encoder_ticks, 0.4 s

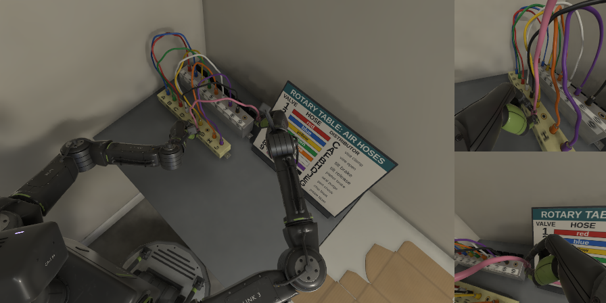R joints 88 42 -85 78 75 -46 80, 677 -163 222, 17 66 -73, 92 -37 -12, 0, tips 11 36 124, 19 57 125, 7 45 62, -10 43 56, -22 42 51. L joints 60 17 -73 94 7 -94 139, 601 44 101, 58 -33 -74, -49 -87 -1, 0, tips 16 -36 123, 16 -58 124, 7 -45 62, -10 -43 55, -22 -42 51. Torso joints 459. Base. Camera 189 -277 1034, 38 18 -91, 45 -89 1
3053,2526,1081,2934,2903,1530,2957,0,11,36,124,19,57,125,7,45,62,-10,43,56,-22,42,51,2726,2238,1214,3115,2127,973,3634,0,16,-36,123,16,-58,124,7,-45,62,-10,-43,55,-22,-42,51,459,0,0,2048

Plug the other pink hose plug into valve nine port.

3028,2498,1140,2800,3103,1507,2666,0,19,53,118,19,40,117,7,45,63,-10,43,55,-21,42,51,2725,2219,1217,3067,2120,998,3636,0,18,-67,107,23,-27,106,7,-45,62,-10,-43,56,-22,-42,51,459,0,0,2048
